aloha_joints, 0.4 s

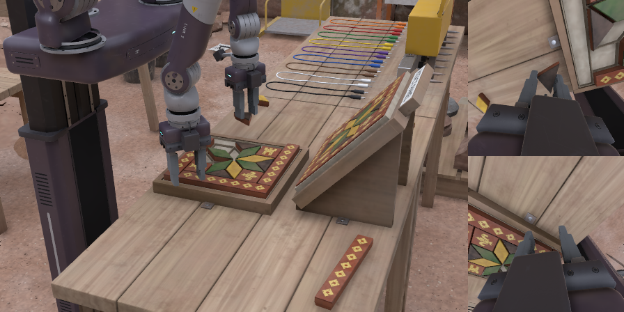R joints -4 53 18 129 -2 -19 50, 290 -170 80, 0 1 -100, -70 -72 0, 47. L joints -2 7 84 88 -37 1 9, 278 184 83, 0 1 -100, -51 -86 -1, 32. Torso joints 852. Base. Camera 847 -1184 711, -36 81 -45, 92 39 -3
[-0.037, 0.115, 1.470, 1.536, -0.646, 0.023, 0.150, 0.34, -0.072, 0.924, 0.313, 2.244, -0.029, -0.338, 0.874, 0.50, 0.852, 0.000, 0.000, 0.000]

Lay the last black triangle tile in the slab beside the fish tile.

[-0.540, 0.254, 1.319, 1.567, -0.698, 0.001, 0.064, 0.01, 0.303, 0.913, 0.298, 2.202, -0.016, -0.272, 0.486, 0.50, 0.852, 0.000, 0.000, 0.000]
